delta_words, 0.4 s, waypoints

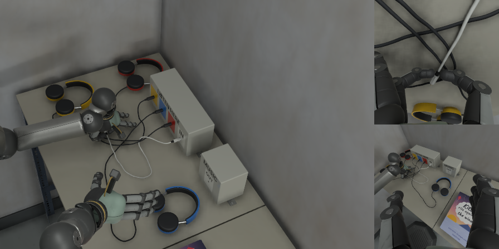R -76 1115 746, 36 54 76, 90 2 -44, 126, tips 0 -75 145, 23 74 147, 0 74 147, -23 74 147. L -182 1522 1246, -2 98 20, -78 11 -61, 8, tips 0 15 126, 23 -98 133, 0 -11 128, -23 -98 133. Base. Camera 2374, 5 76 65, 100 -6 0

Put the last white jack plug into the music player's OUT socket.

R right 0 L down 3 tipaway 0 open 10t500504504i500496496m500494502r500495495 B500500500
